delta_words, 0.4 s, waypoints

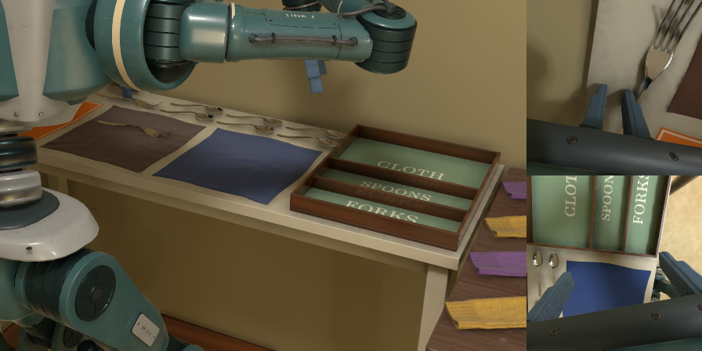R 104 506 1346, 24 96 -12, -12 -10 -99, 110. L -308 701 1765, 10 97 21, -42 23 -87, 20. Base. Camera 719, 0 46 89, 100 -1 0

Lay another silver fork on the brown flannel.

L up 7 near 1 tipaway 0 open 3 B500500500
